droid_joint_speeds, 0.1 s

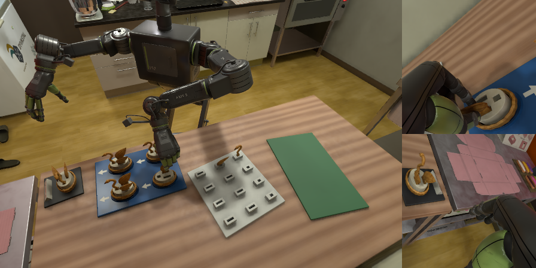R joints 78 57 -52 114 -117 96 -129, 493 -269 197, 1 0 -100, 100 -8 1, 96, tips 15 -12 123, 21 106 124, 4 106 125, -13 107 122, -28 104 102. L joints 109 34 -118 109 59 -88 119, 527 197 79, 11 7 -99, -76 -64 -13, 0, tips 15 -36 124, 16 -56 125, 7 -44 65, -10 -42 58, -22 -41 53. Torso joints 370. Base. Camera 912 444 728, -65 -19 -73, -30 95 2

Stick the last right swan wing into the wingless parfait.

[0.00, 0.00, 0.00, 0.00, 0.00, 0.00, 0.00, 0.00, 0.000, 0.000, 0.000, 0.000, 0.000, 0.000, 0.000, 0.000, 0.000, 0.000, 0.000, 0.000, 0.000, 0.000, 0.000, -0.04, 0.00, -0.01, 0.00, -0.04, 0.01, 0.03, 1.00, 0.000, 0.000, 0.000, 0.000, 0.000, 0.000, 0.000, -0.011, -0.016, 0.000, 0.000, 0.000, 0.000, 0.000, 0.000, 0.000, 0.000, 0.000, 0.00]
